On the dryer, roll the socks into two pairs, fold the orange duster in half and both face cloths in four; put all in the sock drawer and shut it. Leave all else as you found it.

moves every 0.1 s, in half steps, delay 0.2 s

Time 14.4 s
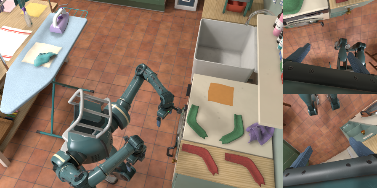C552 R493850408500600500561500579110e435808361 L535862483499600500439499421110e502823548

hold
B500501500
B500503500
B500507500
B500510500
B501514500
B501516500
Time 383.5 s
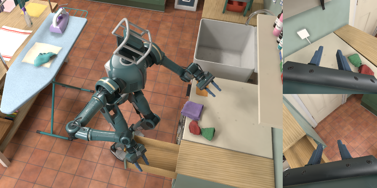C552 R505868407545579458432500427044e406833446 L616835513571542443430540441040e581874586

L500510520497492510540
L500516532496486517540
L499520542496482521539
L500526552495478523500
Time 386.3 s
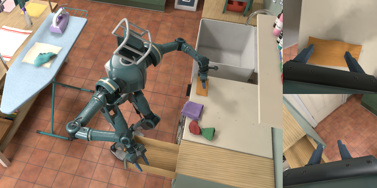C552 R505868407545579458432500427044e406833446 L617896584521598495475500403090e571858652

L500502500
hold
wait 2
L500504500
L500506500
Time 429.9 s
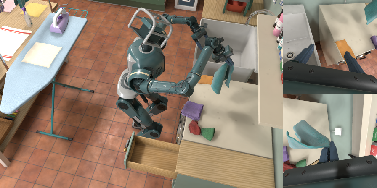C552 R635798543569572493572431494004e560803498 L619853639554567449432500427090e546851717

hold
hold
hold
hold
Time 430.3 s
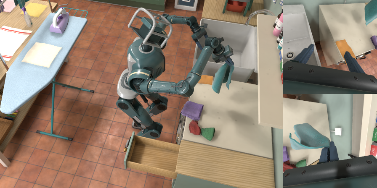C552 R635799543569572493572431494004e560803498 L619853639554567449432500427090e546851717

hold
hold
hold
hold
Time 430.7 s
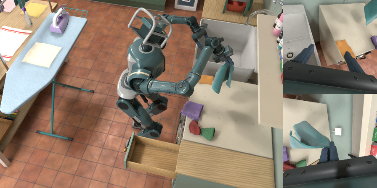C552 R635799543569572493572431494004e560803498 L619853639554567449432500427090e546851717

hold
hold
hold
hold
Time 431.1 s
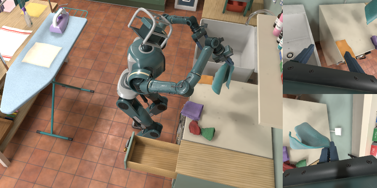C552 R635799543569572493572431494004e560803498 L619853639554567449432500427090e546851717

hold
hold
hold
hold
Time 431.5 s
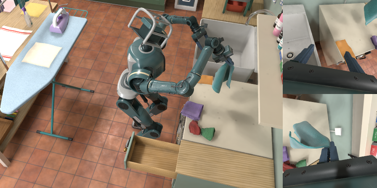C552 R635799543569572493572431494004e560803498 L619853639554567449432500427090e546851717

hold
hold
hold
hold
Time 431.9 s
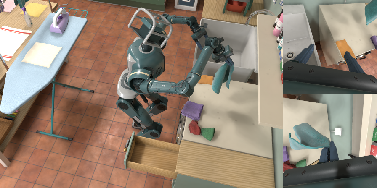C552 R635799543569572493572431494004e560803498 L619853639554567449432500427090e546851717

hold
hold
hold
hold
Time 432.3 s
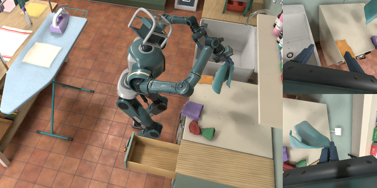C552 R635799543569572493572431494004e560803498 L619853639554567449432500427090e546851717

hold
hold
hold
hold
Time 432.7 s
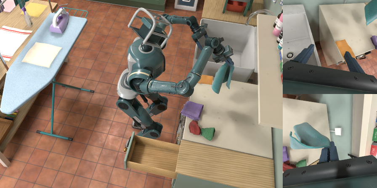C552 R635799543569572493572431494004e560803498 L619853639554567449432500427090e546851717

hold
hold
hold
hold
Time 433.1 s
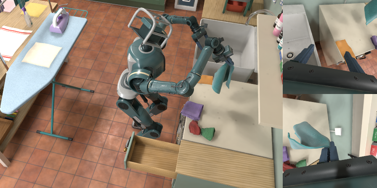C552 R635799543569572493572431494004e560803498 L619853639554567449432500427090e546851717

hold
hold
hold
hold
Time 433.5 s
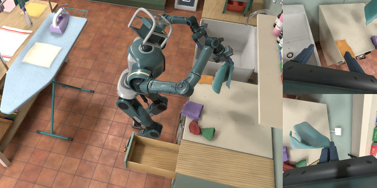C552 R635799543569572493572431494004e560803498 L619853639554567449432500427090e546851717

hold
hold
L500498500
L502496498496502500500
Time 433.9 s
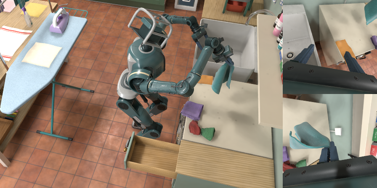C552 R635799543569572493572431494004e560803498 L619853639554567449432500427090e546851717

L506494497494502501500e509512493
L507490495492504501500e511516493
L507486493490506501500e513518490
L509482489486508504500e517520490
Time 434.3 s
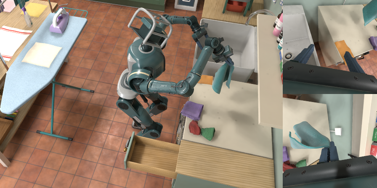C552 R635799543569572493572431494004e560803498 L620851638553566446431497428090e547852716

L510478485484510502500e522524485
L510472479484514502500e530522482
L509466475482516500500e532522480
L508462469482518500500e539518475
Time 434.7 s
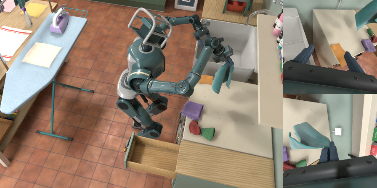C552 R635799543569572493572431494004e560803498 L622847635547560435425488435090e552857713

L508458463482522500500e545514473
L505452459482526498500
L503448455481528496500
L504450445483530494500e558502461
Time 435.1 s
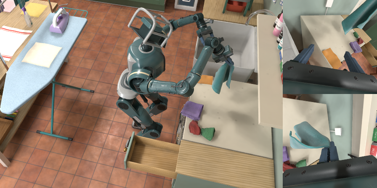C552 R635799543569572493572431494004e560803497 L623837627535550421416480450090e562860707

L510468428485536494500e565500450
L518490411487542493500e567502440
L521504401491542491500e567498434
L516508397493540489500e562492432
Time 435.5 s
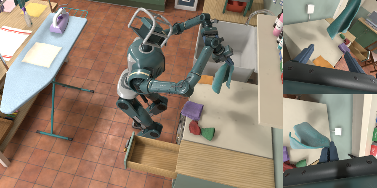C552 R635798543569572493572431494004e560803498 L625830612514540409405480476090e575860697

L508508400496538486500e555484437
L503508405498534486500e549478440
L498506412498530486500e542478443
L495506420501526488500e536472447
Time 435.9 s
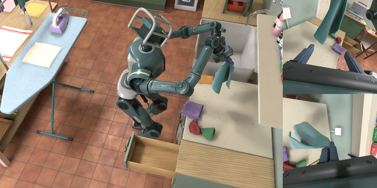C552 R635799543569572493572431494004e560803498 L627832590491537408401489505090e588857683

L496506434503520488500e527472459
L496506446503516490500e520478465
L495506460501512492500e515484472
L495504474501508494500e510486483
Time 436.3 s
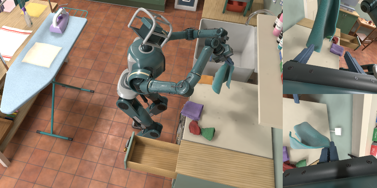C552 R635798543569572493572431494004e560803498 L626833575479540411402497522090e595851673

L498502486
L500500496500502500500
hold
hold
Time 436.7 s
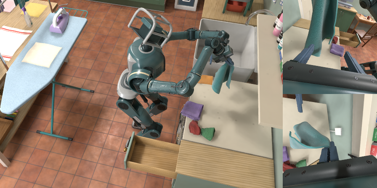C552 R635799543569572493572431494004e560803498 L626834572476541412403500526090e596849670

L500500500
hold
hold
L500500498
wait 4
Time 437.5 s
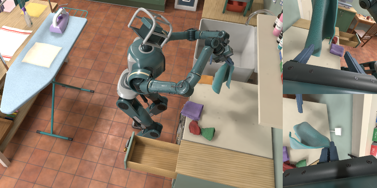C552 R635799543569572493572431494004e560803498 L625834571476541412403500526090e596850670

hold
L498502498500500500460
L497504494500500500460
L497506488500500500460
L494506483500500500460
L493508479500500500465
L493510479
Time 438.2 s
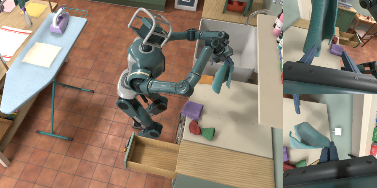C552 R635799543569572493572431494004e560803498 L625835570476541412403500526063e596850669

L493510477
L493510477
L493510473
L493510473
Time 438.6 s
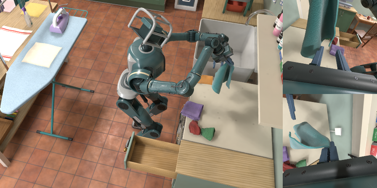C552 R635799543569572493572431494004e560803498 L623837565476541412404500526032e597851666

L493510473
L491512473
L491512473
L493512475
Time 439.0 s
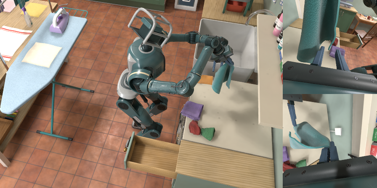C552 R635799543569572493572431494004e560803498 L622839559476541412404500526032e598852663

L493510477
L493508479e501498494
L494506483
L497504488
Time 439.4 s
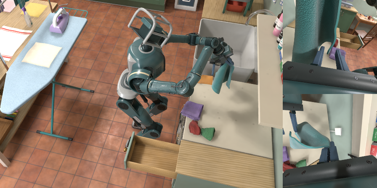C552 R635799543569572493572431494004e560803498 L620841554476541412404500526032e598853660

hold
hold
L500500500
hold
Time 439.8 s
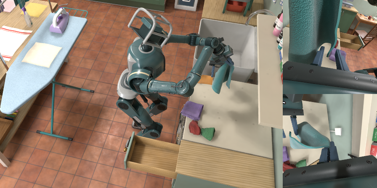C552 R635799543569572493572431494004e560803498 L619842552476541412403500526032e598853659

L500500500500500500468
L500502496
L497502492
L497502490
L497502490
hold
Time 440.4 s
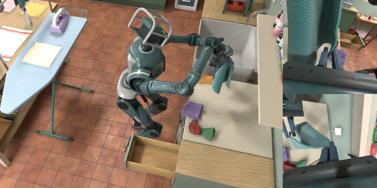C552 R635799543569572493572431494004e560803497 L619842550476541412404500526004e598853658

hold
hold
hold
hold
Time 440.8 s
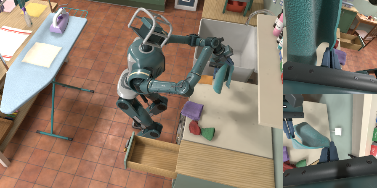C552 R635799543569572493572431494004e560803498 L619843550476541412403500526003e598853658

hold
hold
hold
hold
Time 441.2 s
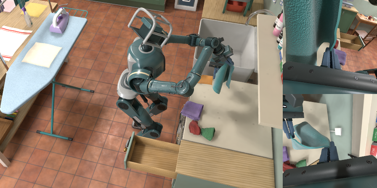C552 R635799543569572493572431494004e560803498 L619843550476541412403500526003e598853658

hold
hold
L500500498
hold
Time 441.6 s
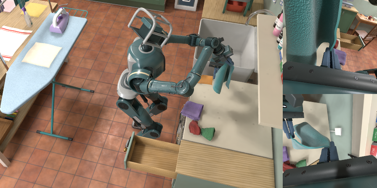C552 R635799543569572493572431494004e560803498 L619843550476541412403500526003e598853658

hold
hold
hold
hold
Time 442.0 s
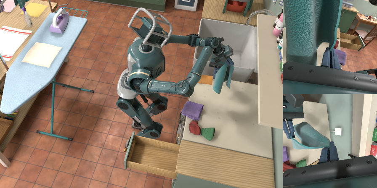C552 R635799543569572493572431494004e560803498 L619843549476541412403500526003e598853658

hold
hold
hold
hold
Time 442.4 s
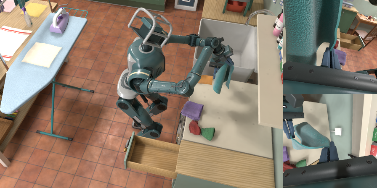C552 R635799543569572493572431494004e560803498 L619843549476541412403500526003e598853658

hold
hold
R498504496 L503502506504498498500
R497508492500502502500 L506502513507496493500
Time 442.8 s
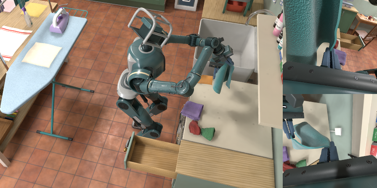C552 R635799543569572493572431494004e560803498 L619843549476541412403500526003e598853658

R495512489500504504500 L509502521513496488500
R492516487500506504500 L509504527518496486500
R492522485502506504500 L512506531520494484500
R492524483503506506500 L512506531522492481500
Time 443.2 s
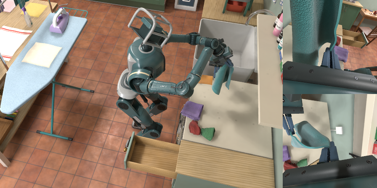C552 R634801541567574491573432492004e560804496 L620843554482550415403505524003e599849661

R492524483501506506500 L512504531522492481500
R490526485501506506500 L514502531522494481500
R490528487501506506500 L514502531522494481500
R490528487501506506500 L514500531522492481500
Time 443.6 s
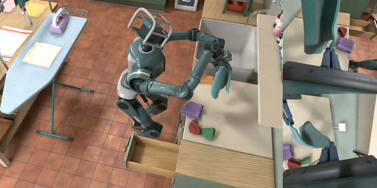C552 R632806538564576489575435488004e559806493 L623844560494564424403514520003e599843664

R490530487502506504500 L513498529522492483500
R491532489502508504500 L513496529522494481500
R491532491501508506500 L513496525522494481500
R489530493501506506500e493504489 L513494525522492481500e498462502
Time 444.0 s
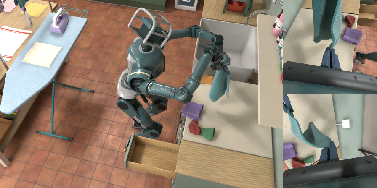C552 R630813535561578487576438483004e558810490 L626844566507576435405524518003e599837666

R489532493503506506500e488498485 L513494523522492481500
R489532491503506506500e490502487 L513492523522494481500
R491534493501506506500 L513492523524494481500
R492536497501506506500 L513492521524492481500
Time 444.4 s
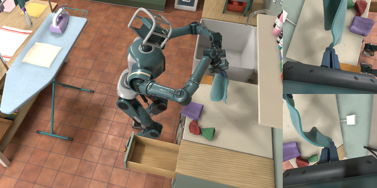C552 R628819533557581485578441479004e557810487 L629843572521583449408534518003e598829666

R492536499503506506500 L512490519522492481500
R492536499502506504500 L510488519522494483500
R492536501500506504500 L512488517522494483500
R492536501501506506500 L512488515522492481500
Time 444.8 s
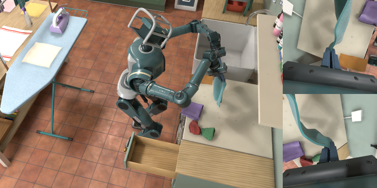C552 R626827533553583484579444474004e557814486 L631841576535587465412543520003e598823664

R492534503503506506500 L510488513520494482500
R492530503502506504500 L509488511518494484500
R492524503500504504500 L507492509515496488500
R496518500 L505494505511496491500
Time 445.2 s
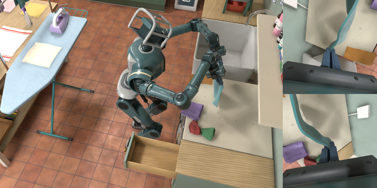C552 R624834533550585482580447470004e557817485 L634838579547586480417551523003e598818661

R498510502500502502500 L502496504
hold
hold
hold
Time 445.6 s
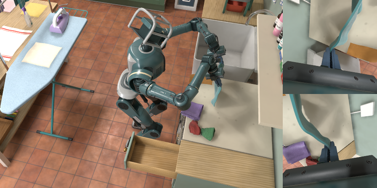C552 R624837533548586481580449469004e558817485 L634837580551585485419553524003e598816659

hold
hold
hold
hold
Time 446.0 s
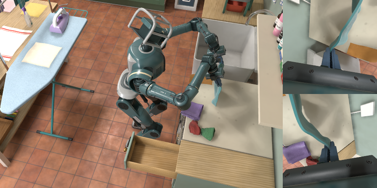C552 R624837533548586481580449469004e558817485 L634837580551585485419553524003e598816659

hold
hold
hold
hold
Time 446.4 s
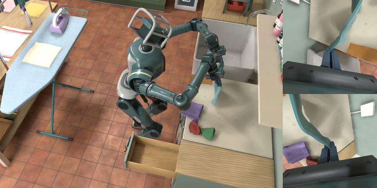C552 R624837533548586481580449469004e558817485 L634837580551585485419553524003e598816659

hold
hold
R500506498 L502508500
R502516496 L502518502500502500500
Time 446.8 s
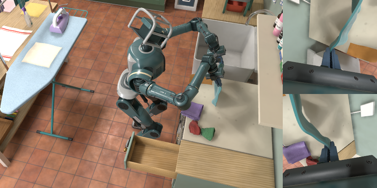C552 R624837533548586481580449469004e558817485 L635837580551585485419553524003e598816659

R505526493 L506530503500502502500
R509532493 L511536505
R513534494 L514540502502500502500
R517536494 L518540500502502502500
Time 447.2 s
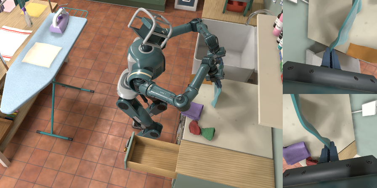C552 R625842532548586481580449469004e557820484 L636843580550585484418552525003e598819661

R525536491 L524538495500502502500e504512496
R531534490 L532534494500500502500
R535532492500498502500 L535532492
R535532492 L537532492
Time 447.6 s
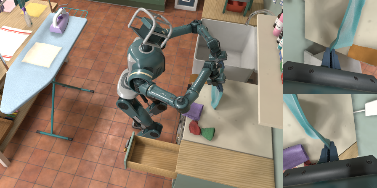C552 R630849531548586481580449469004e558824484 L641851580548586485418550526003e599823660

R537528492 L539528491500500500500
R537526492 L537526490
R539524491 L537524490
R539524491 L539524491
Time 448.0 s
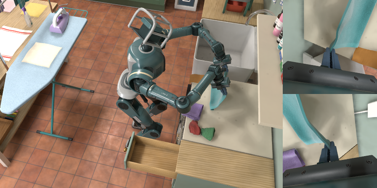C552 R638855529547586482581450469004e561827487 L649857578548587485417550526003e600826657

R541524491 L541524491
R539522489 L541524491
R539522489 L541524491
R539524489 L539524491
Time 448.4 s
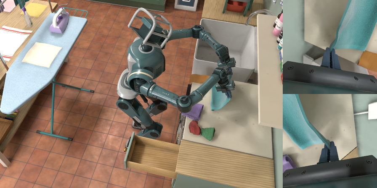C552 R647860527547586482581450469004e563829490 L657862575548587485417550526003e601829652

R539526491 L539524491500500498500
R539524491500500498500 L539524491
R537522492 L535524492
R533522492498500498500 L531522492500500498500
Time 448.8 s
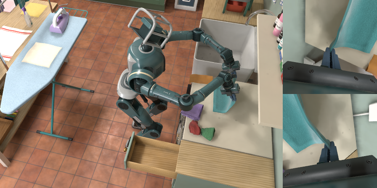C552 R655866525547586482581449469004e566831495 L666868574548586485417550526003e602831647

R526516495 L525516493
R518510496500500498500 L520510496
R508504497 L510506499500500498500
R502502500
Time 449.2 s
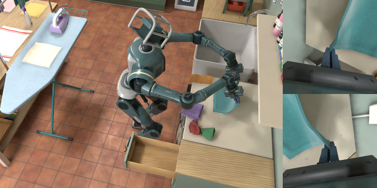C552 R661869524548586481580448470004e568833499 L672871572548586485418551526003e602833642

hold
hold
hold
hold
